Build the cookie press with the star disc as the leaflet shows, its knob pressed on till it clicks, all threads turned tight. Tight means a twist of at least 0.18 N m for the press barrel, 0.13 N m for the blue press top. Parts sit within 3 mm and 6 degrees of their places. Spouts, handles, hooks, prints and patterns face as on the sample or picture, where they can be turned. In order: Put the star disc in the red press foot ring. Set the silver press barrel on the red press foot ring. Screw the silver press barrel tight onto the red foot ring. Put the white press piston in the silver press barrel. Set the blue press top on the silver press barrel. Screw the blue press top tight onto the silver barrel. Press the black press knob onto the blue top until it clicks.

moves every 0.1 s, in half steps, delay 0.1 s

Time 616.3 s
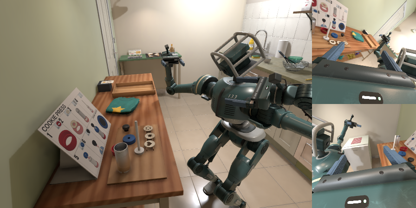C526 R527565524521511403402497479110e528632592 L570561402426512566557458571110e665606368

hold
R500496500 L500496500
R500488500e500488500 L500488500e500488500
R500476500e500476498 L500476500e502474500
R500466500e500466498 L500466500e502462500
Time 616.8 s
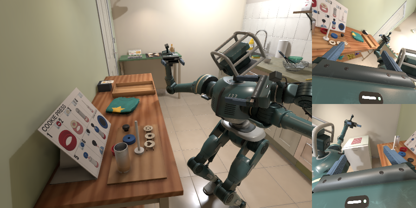C526 R527563524521511403402497479110e528630593 L570559402426512567557458570110e664605368

R500456500e500456500 L500456500e500456500
R500448500e500448504 L500448500e494454498
R500450500e500448504 L500450500e494456498
R500456500e500456502 L500458500e498460500
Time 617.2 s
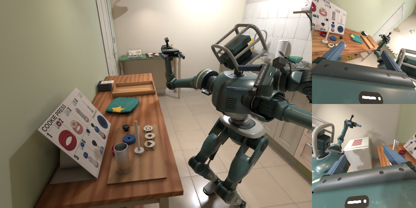C526 R527552524521511403402497479110e528620593 L570548402426512567557458571110e664596368

R500460500e500460502 L500460500e498462500
R500466500e500468500 L500466500e500466500
R500468500e500470498 L500468500e502468500
R500464500e500464498 L500464500e502464500
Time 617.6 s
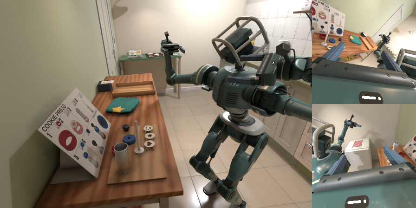C526 R527544524521511403402497479110e528611593 L570540402426512567557458570110e663587368

R500458500e500458500 L500458500e500458500
R500458500e500458500 L500458500e500458500
R500458500e500458500 L500458500e500458500
R500460500e500460500 L500460500e500458500
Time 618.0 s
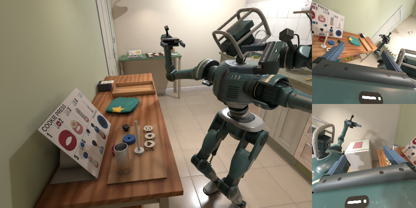C526 R527535524521511403402497479110e528602593 L570531402426512566557458571110e663578368

R500462500e500462500 L500462500e502460500
R500462500e500462500 L500462500e500462500
R500464500e500464500 L500462500e500462500
R500470500e500472496 L500470500e504464502
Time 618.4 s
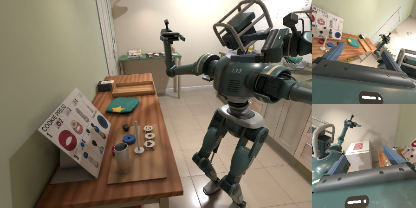C526 R527526524521511403402497479110e528593593 L570522402426512567557458571110e664570368

R500482500e499484492 L500482500e510472503
L500494500
hold
hold
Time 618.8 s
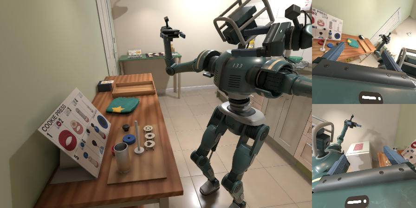C526 R527523524521511403402497479110e528589592 L570519402426512566557458571110e665564368

hold
R500498500
B501500501
B509501505
B522502513
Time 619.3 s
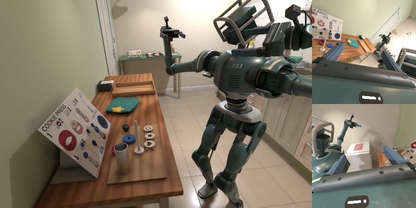C526 R527523524521511403402497478110e528589592 L570518402426512566557458571110e665564368

B536503522
B547504529
B555505534
B558505536
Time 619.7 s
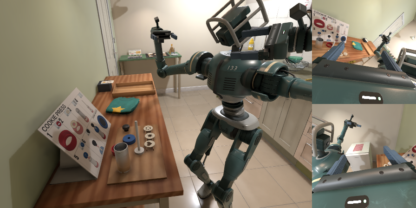C526 R511523507528511405404497471110e511589578 L563518389421512561551458575110e661564363

B555505534
B549505530
B541504525
B528502518
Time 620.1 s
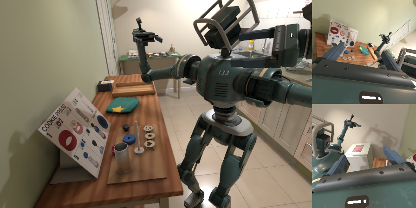C526 R490523481538511408408497462110e482589552 L555519369416512552543458579110e654564353

B514501510
hold
hold
hold
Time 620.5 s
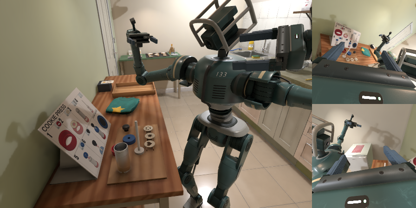C526 R487523475540511409409497459110e474589542 L554518365414512550542458581110e653564350

hold
hold
hold
R500502500500500500460
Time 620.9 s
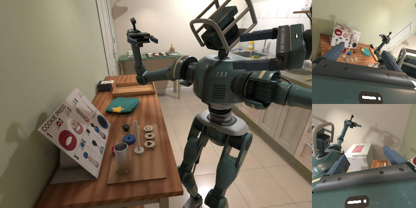C526 R487523475540511409409497459110e474589543 L554518365414512550541458581110e653564350

R490516493504500500460
R481534485508500501464
R470558476512502501500
R462576469520504504500
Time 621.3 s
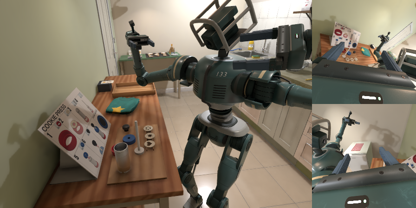C526 R484528473540515409409498460082e474591542 L554518365414512550541458581110e653564350

R461588465526504504500
R463594465530506504500
R469596465536506507500
R475598466538508507500
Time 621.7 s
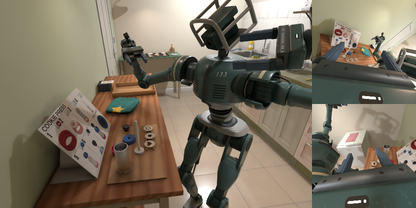C526 R475551464536538415407504463069e476595543 L554518365414512550541458581110e653564350

R483600467540510507500
R489602465539510509500
R496600468539512509500
R504600470539514509500e497474510
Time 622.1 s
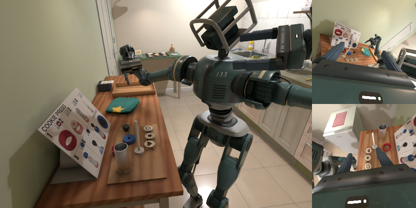C526 R472571457528561426405508471069e477593546 L554518365414512550541458581110e653564350

R512598471539514511500e490482497
R516596471537514511500e484494479
R522596472535516511500e481510464
R528594474533514511500e480526452
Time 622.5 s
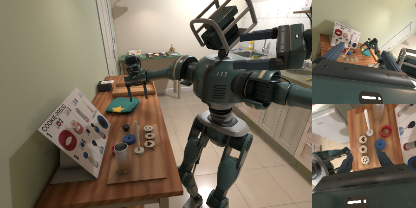C526 R476596450514584448401507486069e474590542 L554518365414512550541458581110e653564350

R534590475529514510500e482536444
R534588475525512510500
R534586475519510508500
R530580476516508505500
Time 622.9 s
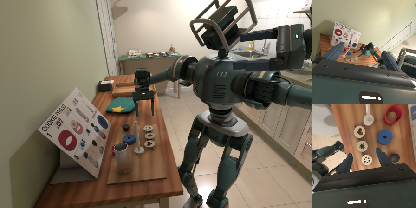C526 R483614445504593464400502495069e471596533 L554518365414512550541458581110e653564350

R517560483510504505500
R507540488504502502500
R502520494
hold
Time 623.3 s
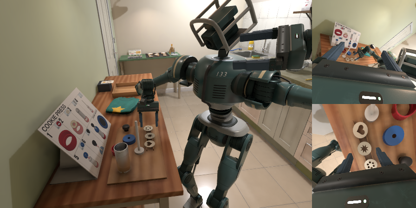C526 R486626441501595470400500498069e472603526 L554518365414512550541458581110e653564350

hold
hold
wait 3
R500510498
R500520496
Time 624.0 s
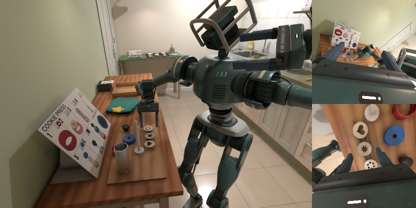C526 R486627441501595470400500498069e472603526 L554518365414512550541458581110e653564350

R501530492
R501536490
R501536490
R499532490
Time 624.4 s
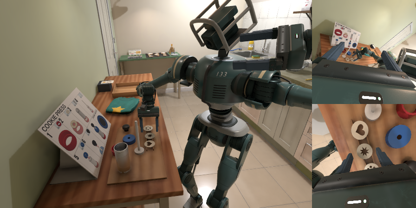C526 R486634439501595470400500498069e474606526 L554518365414512550541458581110e653564350

R499524492
R500516494
R500508498
hold
